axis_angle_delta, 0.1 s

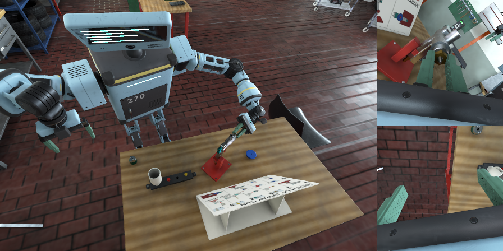R 324 -349 355, 0 0 -100, 0 100 0, 110. L 509 319 160, 26 -97 1, -74 -19 65, 18. Base. Camera 833 -204 907, -52 35 -78, 52 85 3

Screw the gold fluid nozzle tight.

right position: 0.0 0.0 0.0
left position: 0.1 -0.1 0.1; rotation: 0.26 -0.96 0.00 29.3; gripper: 0.0
base: 0.0 0.0 0.0
